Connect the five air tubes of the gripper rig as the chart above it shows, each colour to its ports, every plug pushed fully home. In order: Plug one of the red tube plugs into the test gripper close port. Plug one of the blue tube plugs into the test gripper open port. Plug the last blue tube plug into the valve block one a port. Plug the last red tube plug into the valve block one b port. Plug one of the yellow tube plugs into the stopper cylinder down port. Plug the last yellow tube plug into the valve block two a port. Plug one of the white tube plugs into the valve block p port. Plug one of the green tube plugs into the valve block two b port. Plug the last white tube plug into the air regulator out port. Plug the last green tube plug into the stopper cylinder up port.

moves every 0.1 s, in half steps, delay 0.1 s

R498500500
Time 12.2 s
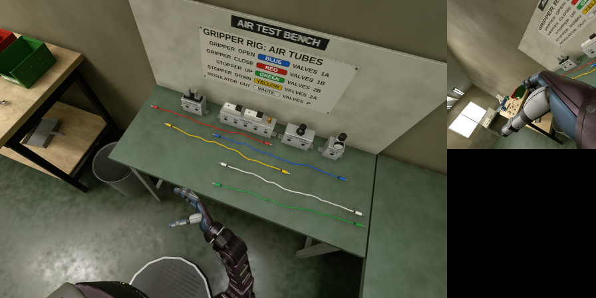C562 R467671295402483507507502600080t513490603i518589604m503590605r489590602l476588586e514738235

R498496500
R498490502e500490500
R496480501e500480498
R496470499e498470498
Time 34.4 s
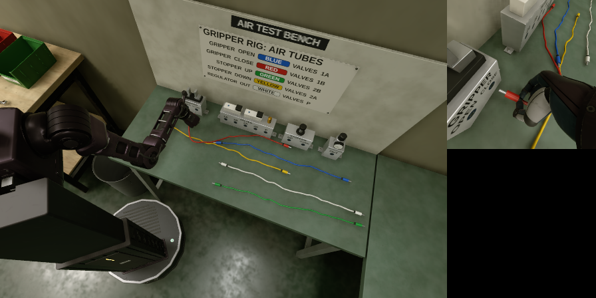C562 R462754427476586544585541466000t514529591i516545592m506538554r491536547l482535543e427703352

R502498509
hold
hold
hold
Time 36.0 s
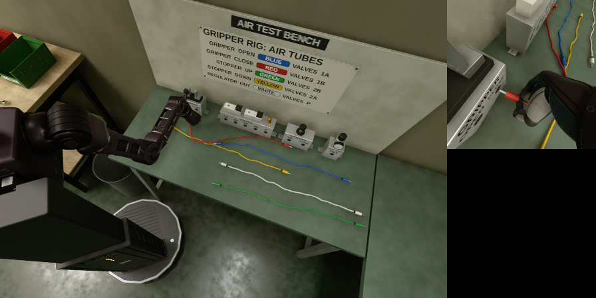C562 R463754430476586545585541466000t514529591i516545592m506538554r491536547l482535543e427702355

R501498506
R499496506
R499496506
R498494508
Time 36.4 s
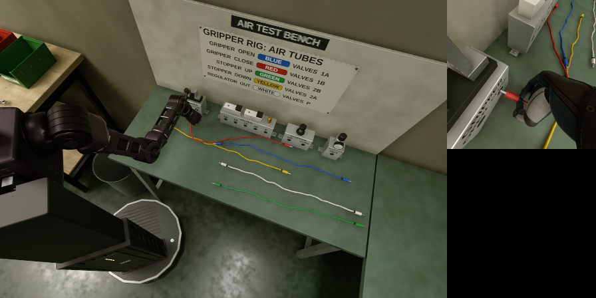C562 R464754431476586544585541466000t514529591i516545592m506538554r491536547l482535543e428701356

R498494508t501507497i501494496
Ri501493496
R499496506t502508496i502492495m500500499
Rt502509496
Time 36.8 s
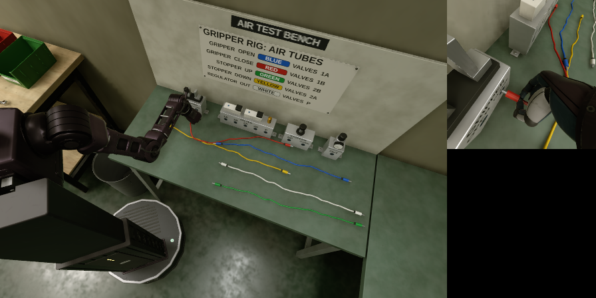C562 R464753432476586544585541466000t514529590i516545592m506538554r491536547l482535543e428701357

Rt502510495i501490494
Rl500501499
Ri499490493
hold
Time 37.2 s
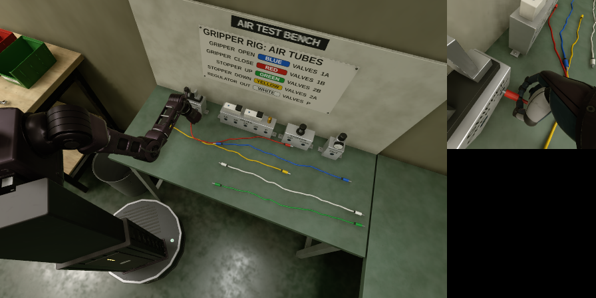C562 R464754432476587544585541466000t515530590i519546593m506538553r491536547l482535543e428701357

hold
Rt502508497i502491495
R500500502t502511495i503488493
R499500504t502513494i503487492
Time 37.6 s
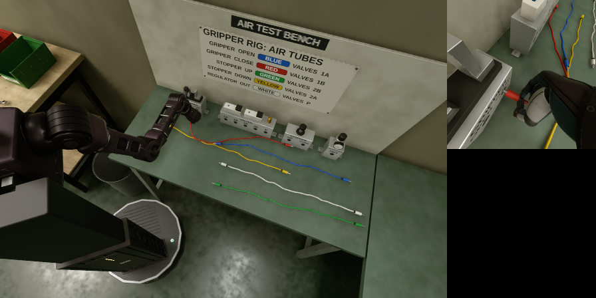C562 R464753433476586544585541466000t514530590i515546592m506538553r491536547l481536543e428701357

R498500508i503487491
R500498512
R503496517
R504496519
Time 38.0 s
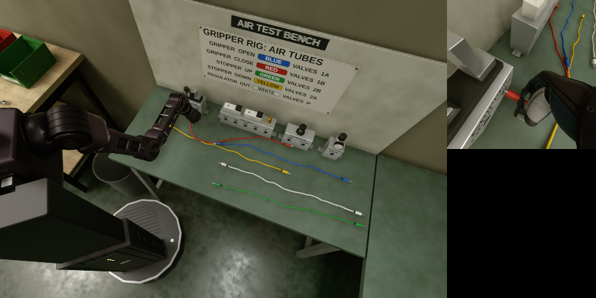C562 R464754433476586544585541466000t513530590i515546592m506538553r491536547l481536543e428701358

R504496519
R502496521
R502498523
hold
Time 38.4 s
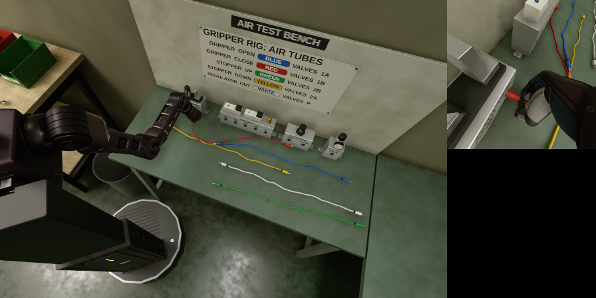C562 R464753434476586544585541466000t512531590i515546592m506538553r491536547l481536543e428700360

R503496517
hold
R502498513
R499498504
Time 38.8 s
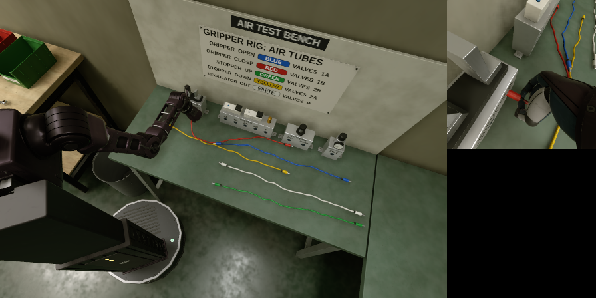C562 R464754435476587544585541466000t512531590i516546592m506538553r491536547l481536543e428700361

R496498497
R496498491
R494498489
R494500491
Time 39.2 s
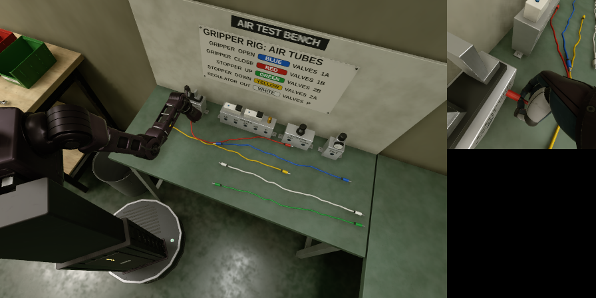C562 R464753434477586545585541466000t513531590i516546592m506538553r491536547l481536543e428701359

hold
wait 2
Rt502511494i503488492
Rt501506497i501494496m500499503r500500501l500500501
Rt500498500i500504499m500500506r500499503l501499503
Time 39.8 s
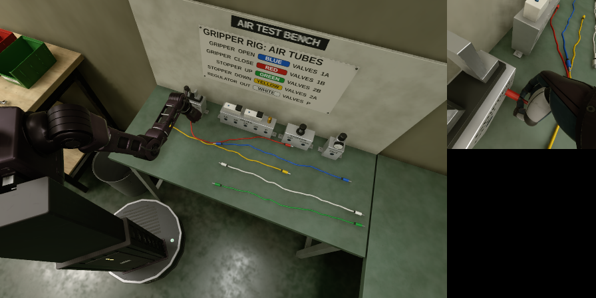C562 R464753434476586545585541466000t514530590i516546592m506538553r491536547l481536543e428701358

Rt500494501i499508500m500499508r500499505l501498507
Rt499494501i499508500
Ri499506500m500500504
R498500498i500502500r500500502l500499502
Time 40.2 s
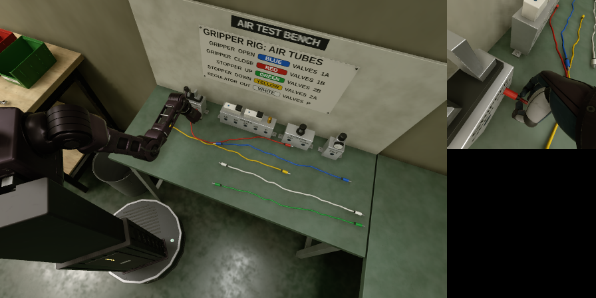C562 R463753433476586545585541466006t515526591i515553592m506536561r491535552l482534548e428701358

hold
R499492496t500500499r500500502
R505472485502496500500
R506460479506490499500
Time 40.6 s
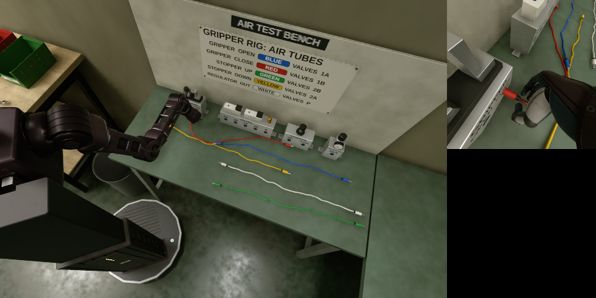C562 R464753433476586545585541466009t514524591i515555592m506537562r491535554l482533550e428701357

R504468480510480500500r500499501e523500456
R499480485514470501500
R496486489516466501500
R494488491514464501500
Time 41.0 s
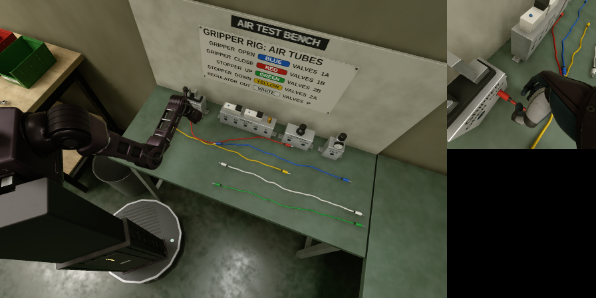C562 R464747429470583546589542481009t514524590i515555592m506537562r491534555l482533550e431702349

R494490491514464501500
R492490488515464499500
R490490488513464496500
R490492488511464496500
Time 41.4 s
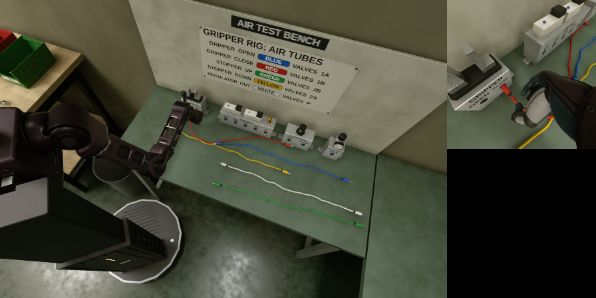C562 R463744427458578545590543510009t514524590i515555592m506537562r491534555l482533550e436701340

R492492488511464496500
R494492489511466496500
R494492487511466496500
R496494487509464494500
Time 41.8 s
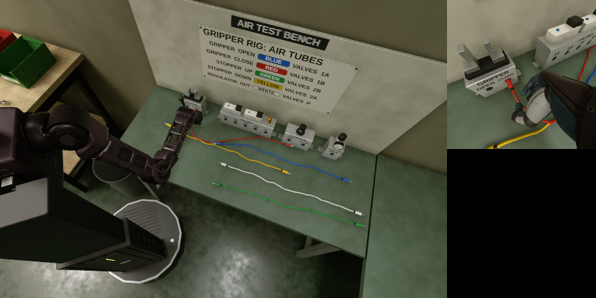C562 R461743424449577539585538536009t514524590i515555592m506537562r491534555l482533550e441698333

R501494486510464492500
R503494486510464492500
R503494486508464491500
R505494487508464489500
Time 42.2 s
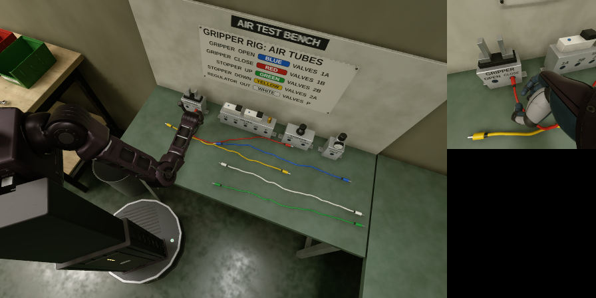C562 R461741421444577531574530560009t514524590i515555592m506537562r491534555l482533550e447694329

R507496487508466489500
R506496489509466487500
R506496489507466487500
R506496489507466485500
